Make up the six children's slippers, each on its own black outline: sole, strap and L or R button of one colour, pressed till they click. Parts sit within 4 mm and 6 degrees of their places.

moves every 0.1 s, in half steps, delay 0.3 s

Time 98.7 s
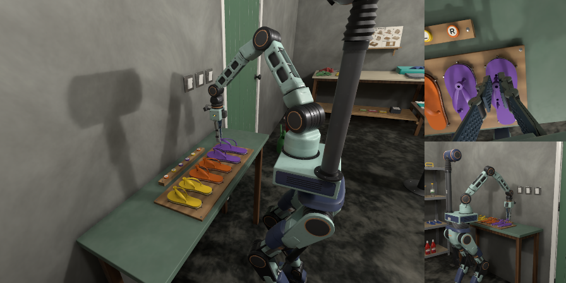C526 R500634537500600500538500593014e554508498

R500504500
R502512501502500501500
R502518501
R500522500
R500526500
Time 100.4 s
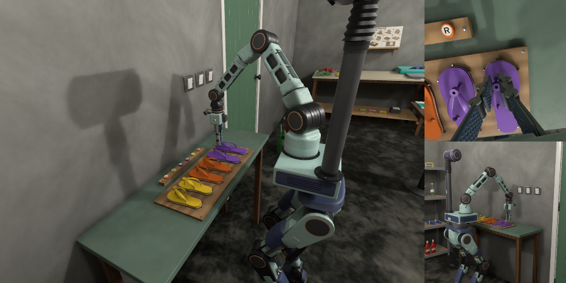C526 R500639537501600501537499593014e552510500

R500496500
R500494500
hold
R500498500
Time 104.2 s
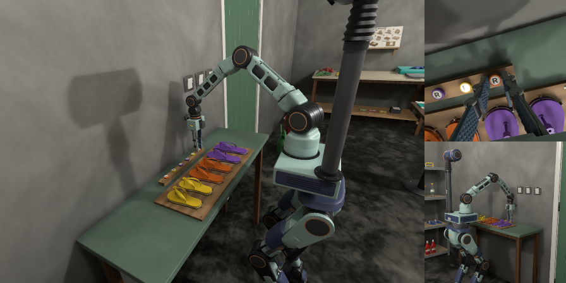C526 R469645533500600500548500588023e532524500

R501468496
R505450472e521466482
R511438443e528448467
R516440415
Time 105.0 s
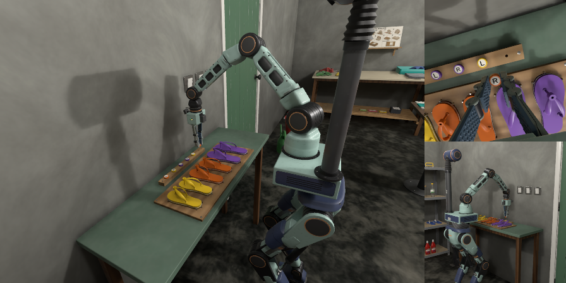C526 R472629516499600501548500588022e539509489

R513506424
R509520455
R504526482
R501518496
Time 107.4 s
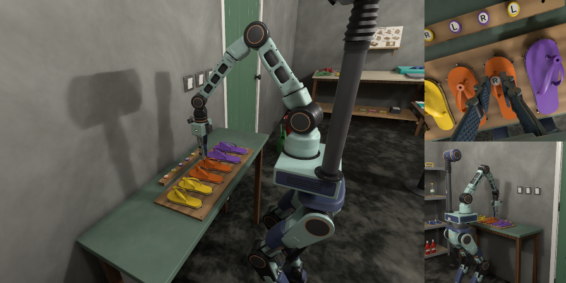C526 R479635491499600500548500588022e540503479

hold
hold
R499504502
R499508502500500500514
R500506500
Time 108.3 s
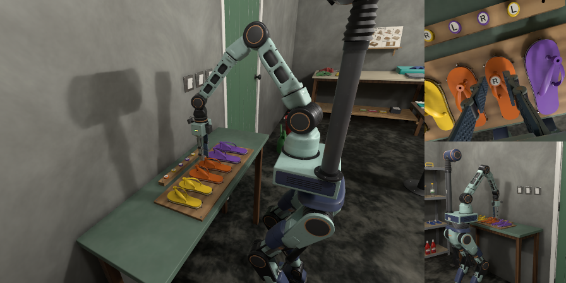C526 R479635491500600500548500588036e540503479

R497486501
R492472504
R473470518500500500503
R447476533
R423496548
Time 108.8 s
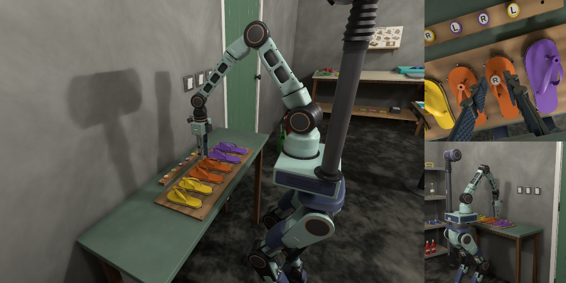C526 R478633491499600500548500588036e540503479

R409516556e443562542
R419540551
R440554539
R466550520
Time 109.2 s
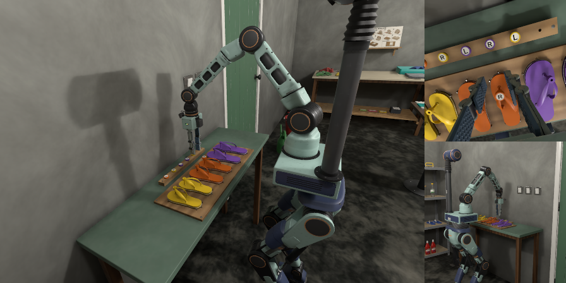C526 R465629500500600500548500588039e536507482

R487540506
R498520499
hold
R500500500
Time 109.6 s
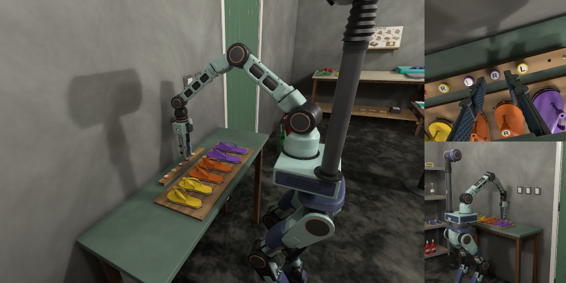C526 R454640507501600499548500588039e525521489

hold
hold
R500508500
R500514500
R500516500
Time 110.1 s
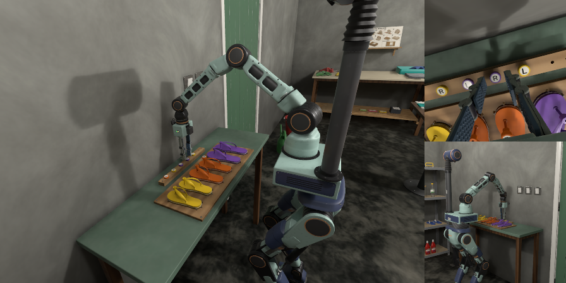C526 R454641507500600500548500588039e524522489

R500514500500500500461
R500510500
R500504500
hold
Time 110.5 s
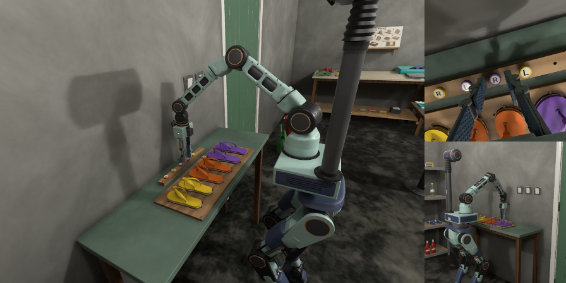C526 R454644507500600500548500588039e523523489

hold
hold
hold
hold
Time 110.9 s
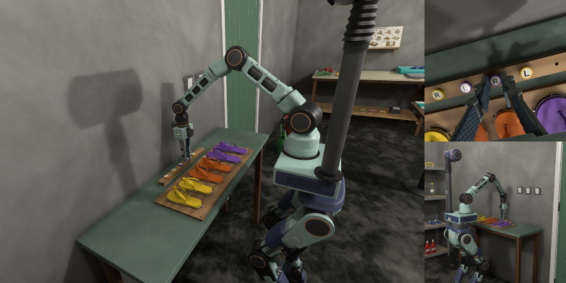C526 R454645507500600500548500588022e523524489

R500486500
R505468504
R524452517
R548446533
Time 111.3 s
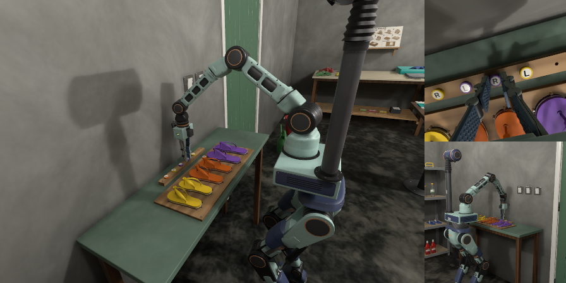C526 R454645507500600500548500588022e523523489

R572448550
R588458559
R592466565
R594470566499500497500
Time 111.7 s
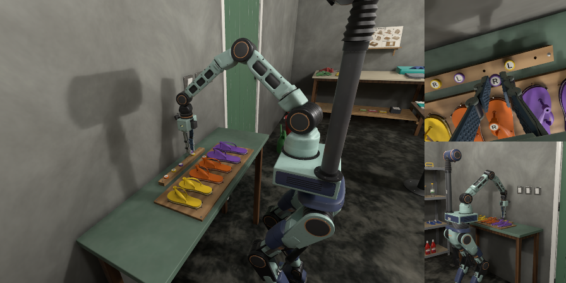C526 R462634512499600500548500588022e529517489

R594476566
R589482562e558480516
R581496555
R567510546
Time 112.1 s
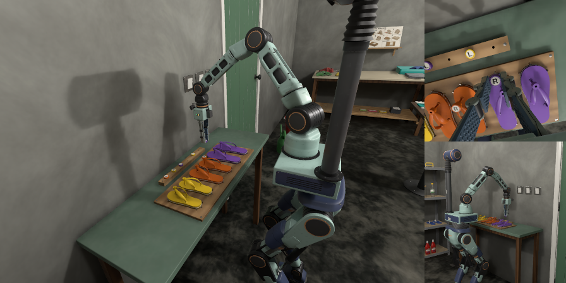C526 R482626526499600500548501588022e544508492

R539524528
R513528511
R501518503
R500506500500500500500
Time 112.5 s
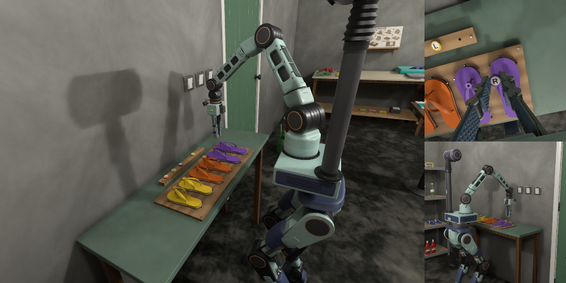C526 R499627538500600499548501588022e555505496

hold
hold
R508502496
R513506492502500501500
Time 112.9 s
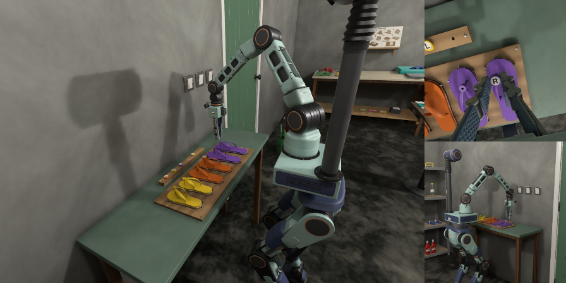C526 R499630538500600499548500588022e554506497

R513508494
R508510496
R504514499
R500518500
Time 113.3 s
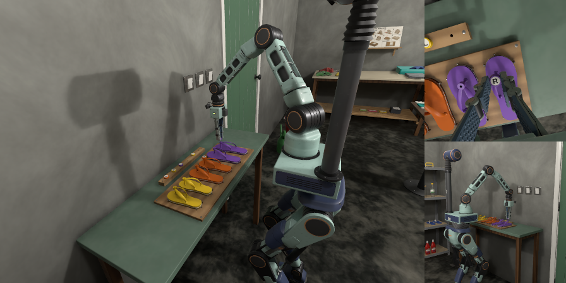C526 R501631537500600500548500588022e555506496

R498520499
R500522500
R500526500
R500536500
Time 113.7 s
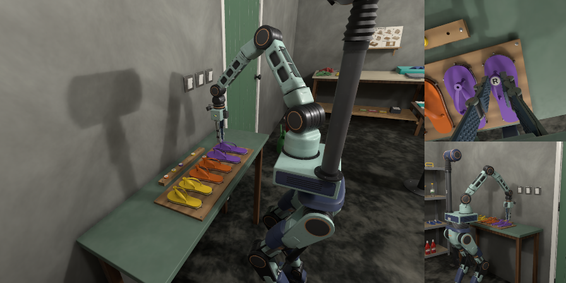C526 R502634537500600500548500588022e554507497

R500536500
hold
R500526500
R500516500
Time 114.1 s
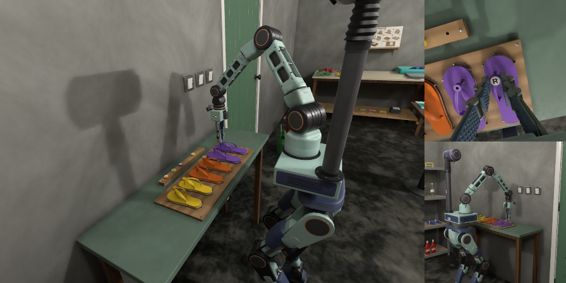C526 R502635537500600501548500588022e554507498

R500504500
R500496500
R500494500
hold
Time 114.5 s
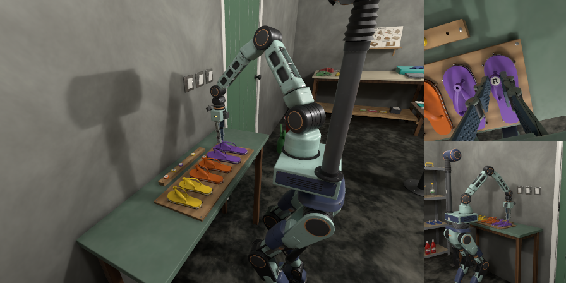C526 R502635537500600500548500588022e554507497

hold
hold
R500504500
R501506498500500500514
R501506498
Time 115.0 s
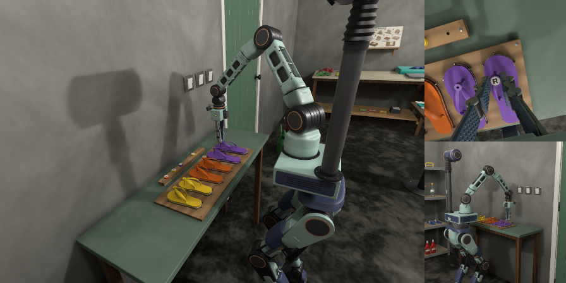C526 R502634537500600500548500588022e555506497

hold
hold
hold
hold
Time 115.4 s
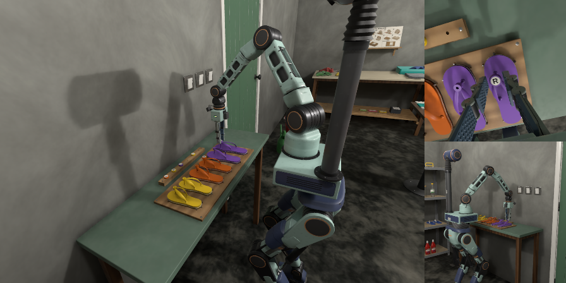C526 R502635536500600500548500588036e554506497

R498484499
R492470497
R468468487500500500503
R439476475
R412490466
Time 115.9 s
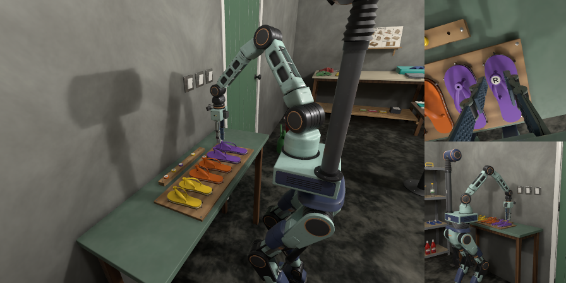C526 R501631536500600500548500588036e555505496

R398506459
R393518455
R398526459
R409536463
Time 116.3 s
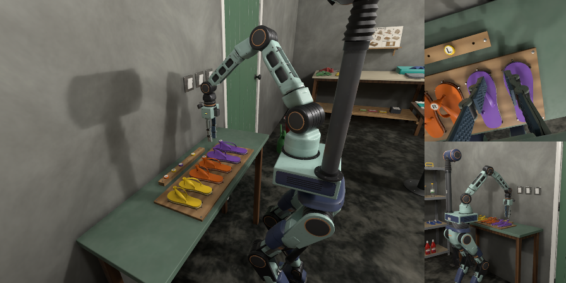C526 R487628530500600500548500588039e550506494

R426544470
R458542481
R484536492
R498520499
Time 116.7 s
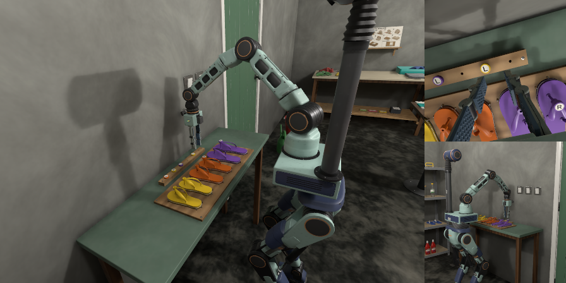C526 R463636521500600500548500588039e531518494

hold
hold
hold
R500508500
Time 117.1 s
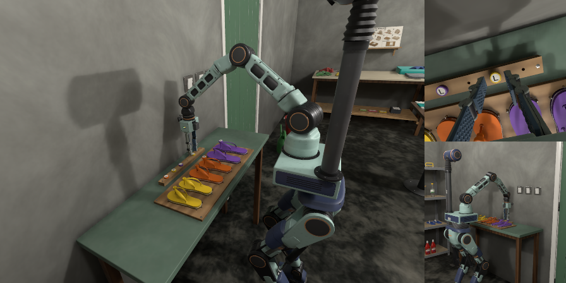C526 R461641520500600500548500588039e528521494

R500514500
R500516500
R500514500500500500461e499510508
R500510500
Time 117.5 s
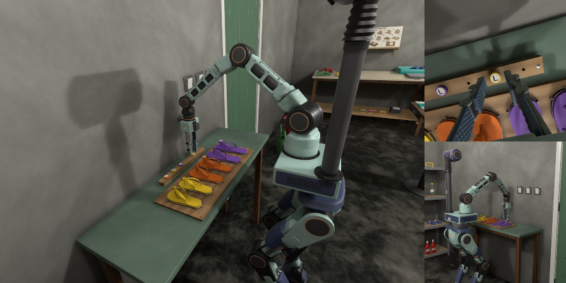C526 R461643520500600500548500588039e528522494

hold
hold
hold
hold
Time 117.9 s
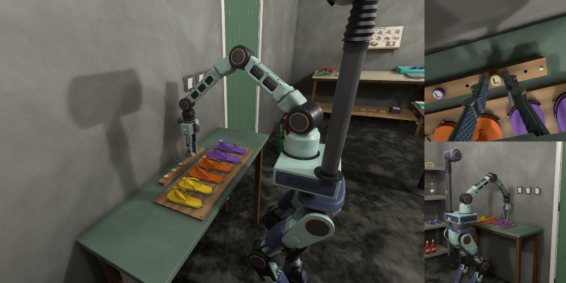C526 R461645520500600500548500588025e528523495

hold
hold
R500486500
R500468494
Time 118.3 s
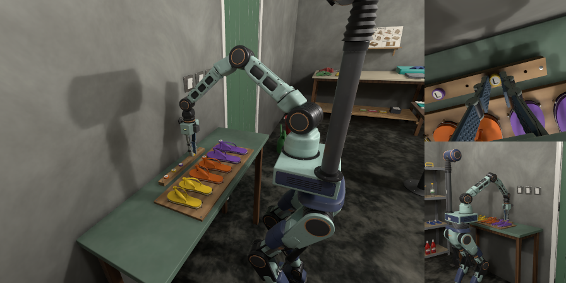C526 R461645520500600500548500588022e528523495

R494452466
R488448437
R483456408501500498500
R481468388
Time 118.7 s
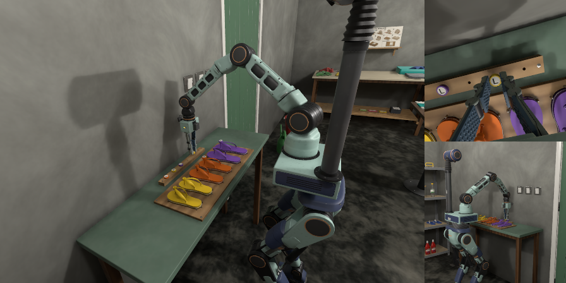C526 R461640519499600500548500588022e529521494

R479476381
R480478379
R480480379
R479482383
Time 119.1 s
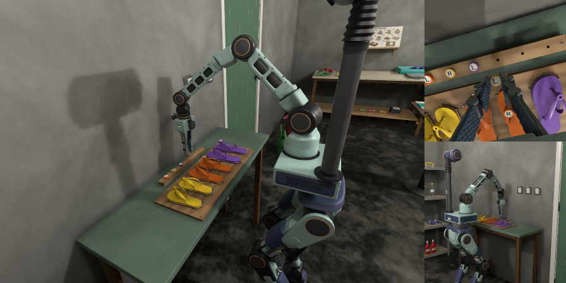C526 R457631497500600500548500588022e529514484

R479482383e487494458
R479480381
R480484384
R481490388
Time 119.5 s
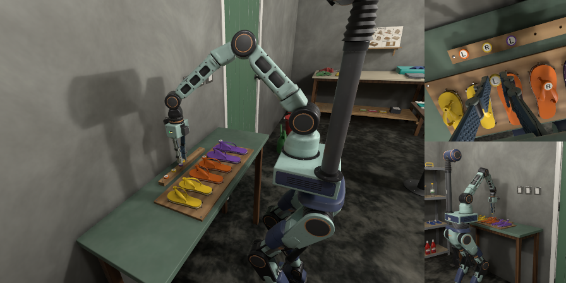C526 R452627470500600500548500588022e527510472

R482504399500502500500
R485516415
R490526448
R497530478
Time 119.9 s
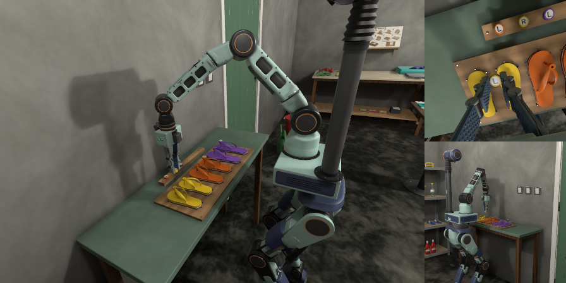C526 R448624445500600500548500588022e523510461

R499520496
hold
hold
hold
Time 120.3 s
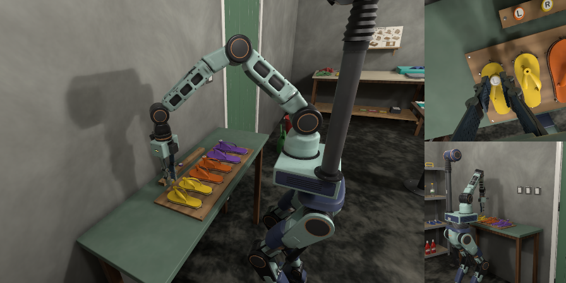C526 R446630435500600500549500587022e518514455

R508504496
R513508492499500502500
R513510494
R508510496
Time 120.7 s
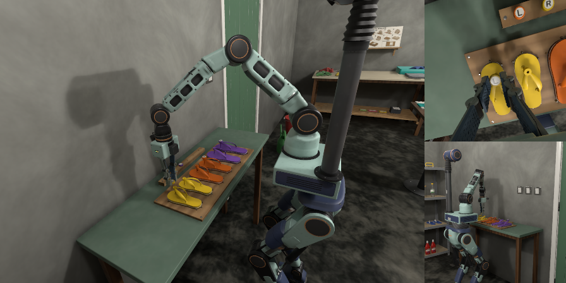C526 R446630435500600500549500587022e518514455

R503514499
R502518501
R500520500
R500520500
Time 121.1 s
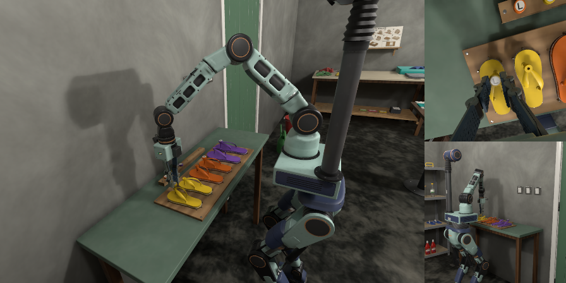C526 R449632434499600500549501587022e519513455

R500528500
R500536500
R500538500
R500536500
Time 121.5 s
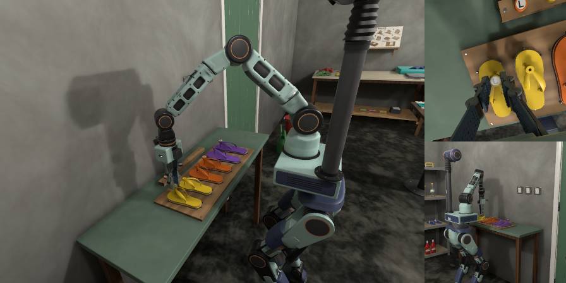C526 R449634434498600500549501587022e517514454

R500528500
R500516500
R500506500
R500496500
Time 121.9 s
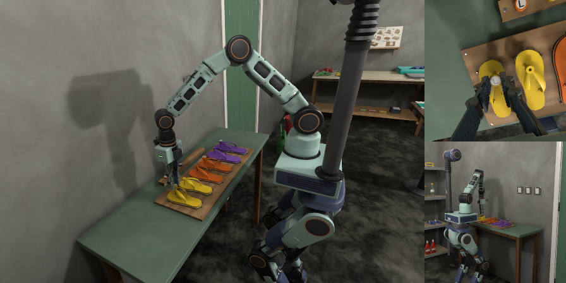C526 R449634434498600500549501587022e517514454

R500494500
hold
hold
hold
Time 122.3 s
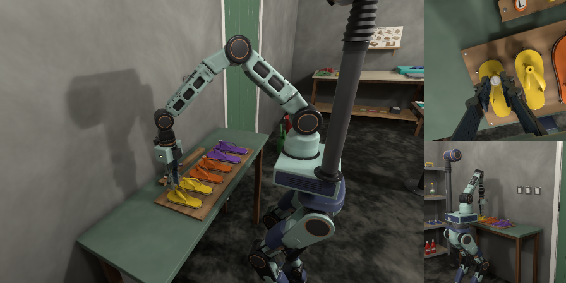C526 R449634434499600500549501587022e518514454

R500504500
R498506499500500500514
R498506499
R500502500
hold
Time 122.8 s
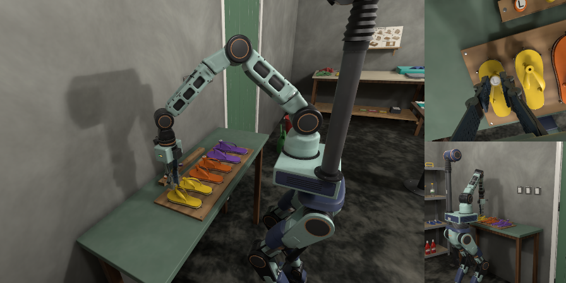C526 R449634434499600500549501587022e518514454

hold
hold
R499482502
R494464511
R477464543500500500503e504500527
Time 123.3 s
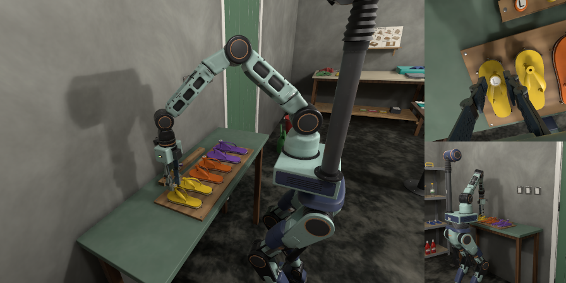C526 R449635434499600500549501587036e518514454

R461476578
R448494603
R446514608
R449540599501498498500
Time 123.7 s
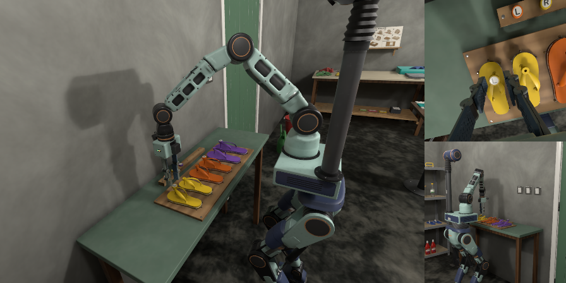C526 R447629438499600500549501587036e519513457

R460556581
R476556547
R492546518
R497526501
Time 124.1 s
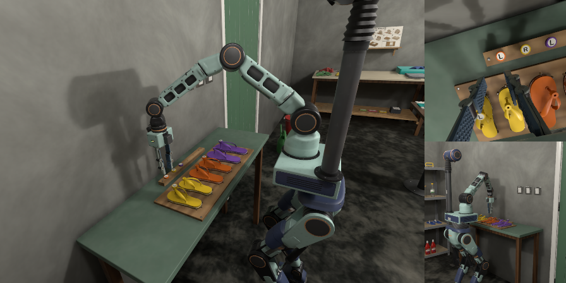C526 R435631461500600500548500588039e513522467

hold
hold
hold
hold
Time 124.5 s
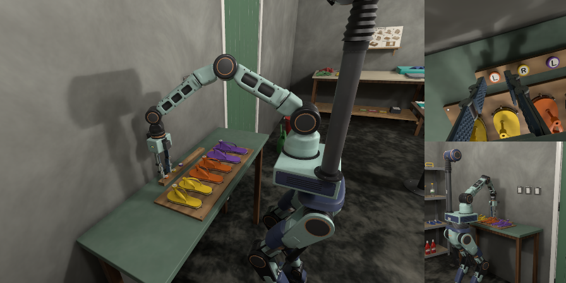C526 R432641467500600500548500588039e509529470

R500508500
R500516500
R503518499
R503514499500500500461
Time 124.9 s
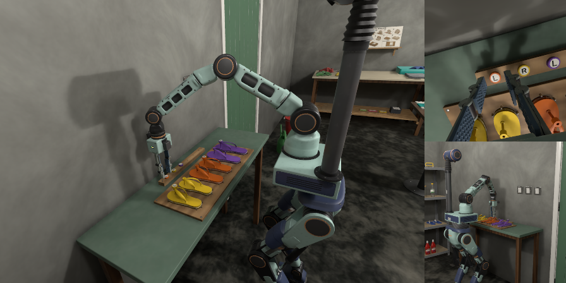C526 R432641467500600500548500588039e509529469

R500508500
hold
hold
R500500500
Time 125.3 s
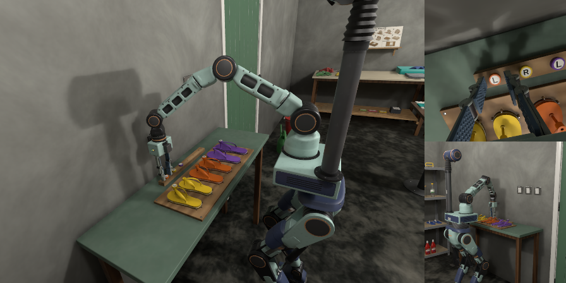C526 R433645467500600500548500588035e508530469

hold
hold
hold
hold
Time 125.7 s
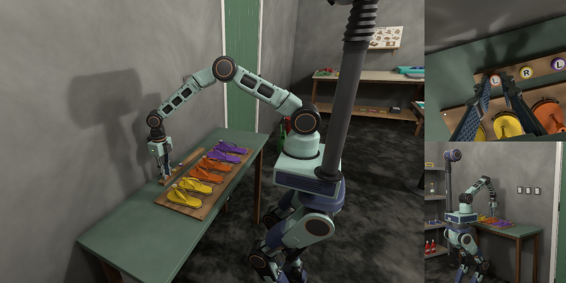C526 R432645467500600500548500588022e508531469

R502482501
R508460503
R539438511
R576430519
R603434527
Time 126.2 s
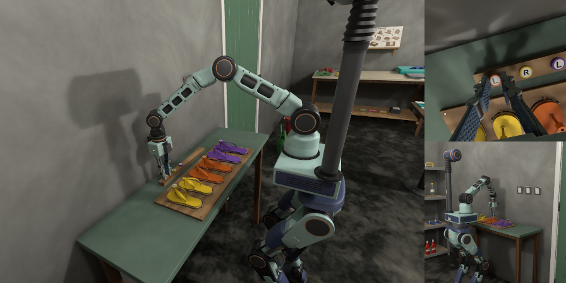C526 R433642467500600500548500588022e510528469

R614448530499502497500
R611472529e580438514
R595492524
R560514516
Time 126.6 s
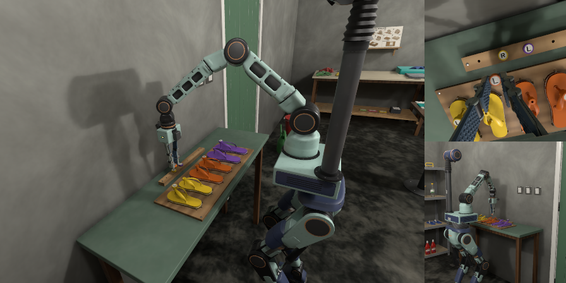C526 R447630471499600501548500588022e522514471

R525528506
R506522502
R500508500
hold
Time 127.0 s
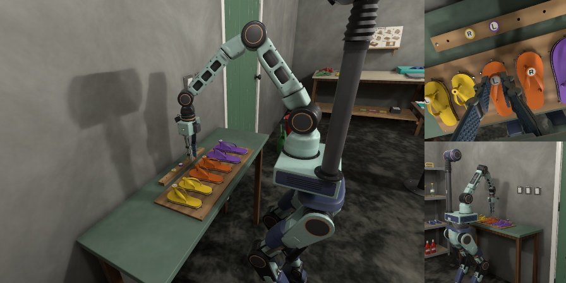C526 R467627476499600500549500587022e536503473

hold
R508504496
R513508492
R511510493
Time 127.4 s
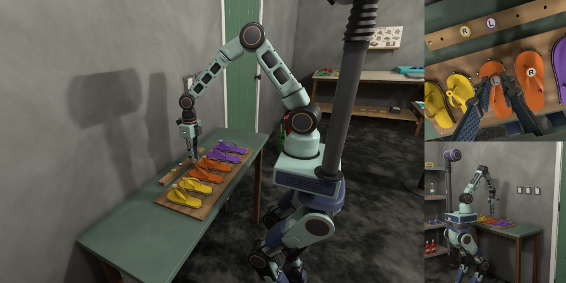C526 R467630476500600500549500587022e535504473

R508510496
R503514499
R500518500
R500520500
